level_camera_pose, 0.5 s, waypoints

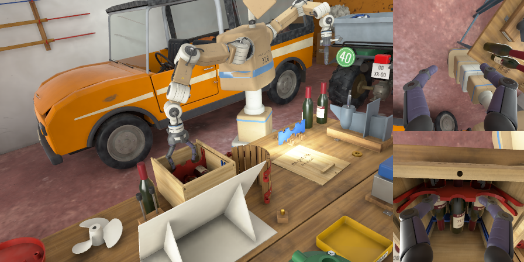R -140 601 1011, 2 100 -2, 85 0 53, 83, tips 0 -50 146, 0 49 147. L 742 439 1716, -4 98 -21, -35 -21 -91, 86, tips 0 52 146, 0 -51 147. Base. Camera 730, -6 42 91, 99 14 0
R465650503502600498585500553083t500500500i500500500 L686610679496598479465479409086t500500500i500500500 B500500500

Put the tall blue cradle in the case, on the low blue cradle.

R474632502511599496582493557112t500485500i500515500 Li500499500
